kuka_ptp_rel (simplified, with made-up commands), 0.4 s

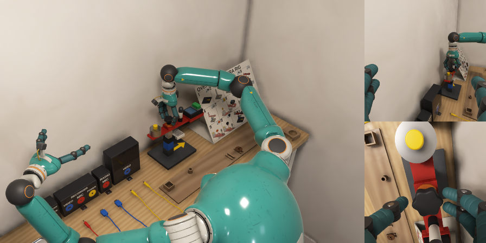R joints 108 54 -80 74 -75 95 -129, 552 -192 228, 0 0 -100, 99 -14 0, 48, tips 0 -33 145, 12 32 146, -12 32 146. L joints 56 49 39 93 103 -97 62, 467 343 469, 50 -87 -7, -87 -49 -11, 126, tips 0 75 145, 12 -74 147, -12 -74 147. Torso joints 476. Base. Camera -445 738 1297, 55 -56 -62, -70 -71 2

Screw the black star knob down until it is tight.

R: PTP_REL {A1 -0.20, A2 0.06, A3 0.35, A4 0.08, A5 -0.19, A6 0.10, A7 -3.46}
R: GRIP(31.9)
R: SET_thumb({thumb_x 0.0, thumb_y 5.7, thumb_z 0.1})
R: SET_index({index_x 0.0, index_y -5.9, index_z 0.0})
R: SET_middle({middle_x 0.0, middle_y -5.9, middle_z 0.0})
